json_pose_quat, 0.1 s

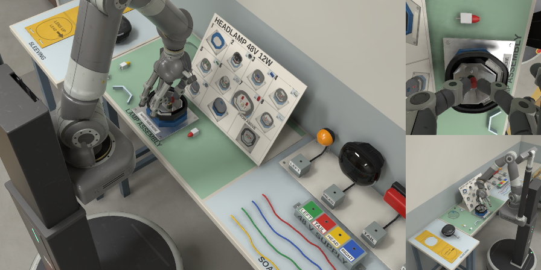R 408 69 103, -7 0 -100, -100 7 7, 7, tips 0 -16 175, 30 94 176, 0 15 178, -30 95 176. Camera -305 -864 1322, 43 47 -77, 75 -66 1
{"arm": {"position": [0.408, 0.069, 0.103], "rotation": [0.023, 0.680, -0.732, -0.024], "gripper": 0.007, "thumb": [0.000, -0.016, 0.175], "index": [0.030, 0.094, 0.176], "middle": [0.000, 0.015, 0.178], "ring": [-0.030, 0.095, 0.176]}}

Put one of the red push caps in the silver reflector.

{"arm": {"position": [0.409, 0.068, 0.100], "rotation": [0.020, 0.680, -0.732, -0.028], "gripper": 0.000, "thumb": [0.000, -0.010, 0.173], "middle": [0.000, 0.004, 0.173], "ring": [-0.030, 0.094, 0.176]}}
